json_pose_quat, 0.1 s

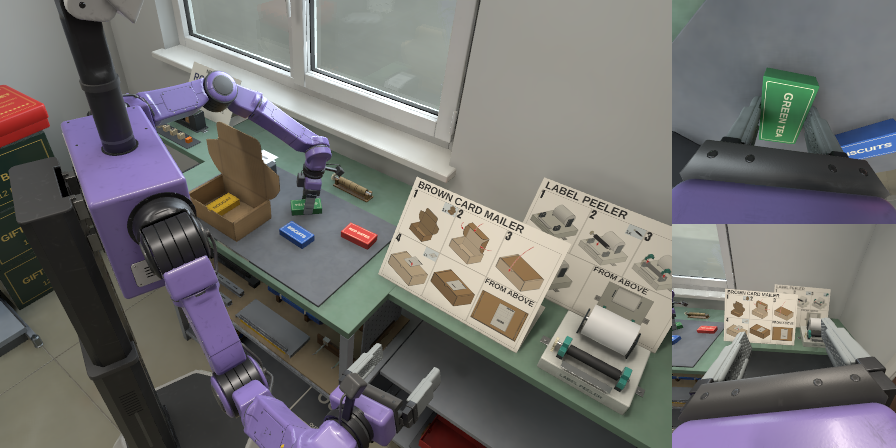R 303 -611 1171, 94 34 -7, 35 -90 26, 94. L 565 209 829, -16 7 -99, -40 -92 0, 57. Base. Camera -20 -929 1830, 40 65 -65, 86 -51 1
{"right": {"position": [0.303, -0.611, 1.171], "rotation": [0.028, -0.697, -0.220, -0.682], "gripper": 0.094}, "left": {"position": [0.565, 0.209, 0.829], "rotation": [0.017, -0.976, 0.201, 0.085], "gripper": 0.057}, "base": [0.000, 0.000, 0.000]}

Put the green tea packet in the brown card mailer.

{"right": {"position": [0.302, -0.611, 1.171]}, "left": {"position": [0.565, 0.210, 0.830], "gripper": 0.044}}
